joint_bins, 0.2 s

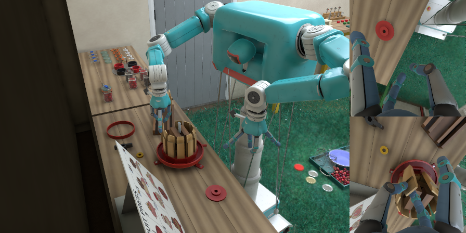R joints 65 24 -64 80 -111 91 99, 477 -78 998, -1 1 -100, -82 57 2, 2, tips 0 -8 123, 76 0 122, 0 7 123, -76 0 121. L joints 74 75 -94 132 -104 66 -47, 326 290 1019, 1 1 -100, -51 -86 -1, 15, tips 0 14 123, 93 0 111, 0 -14 123, -93 0 111. Torso joints 602. Base. Camera 971 832 1664, -44 -72 -53, -84 54 -3

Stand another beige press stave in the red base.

130 117 130 118 123 128 162 0 128 128 128 128 128 128 128 128 128 128 128 128 128 128 128 128 128 128 128 30 128 128 128 128 128 128 128 128 128 128 128 128 128 128 128 128
